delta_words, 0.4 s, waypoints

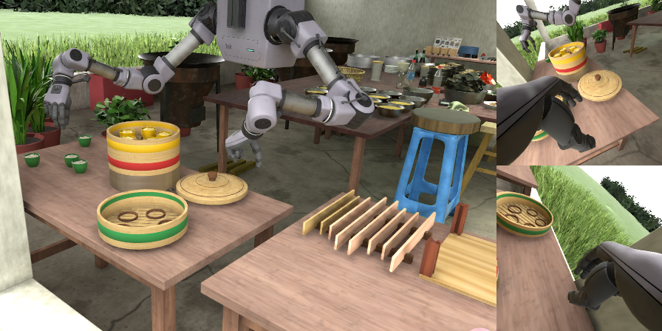R -641 458 1569, 0 100 0, 2 0 -100, 32, tips 15 23 124, 23 70 125, 5 70 125, -11 40 66, -27 37 60. L 22 461 1286, 22 94 27, 78 0 -63, 69, tips 15 -5 125, 24 -89 125, 5 -89 125, -11 -40 66, -27 -38 59. Base. Camera 711, 2 35 94, 100 -5 0

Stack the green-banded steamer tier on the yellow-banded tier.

R left 2 up 1 away 2 tipaway 0 open 1t500500500i500501500m500501500r500500500l500499500 L left 1 down 1 away 2 tipaway 0 close 1t500500500i500500500m500500500r500500500l500500499 B506549560
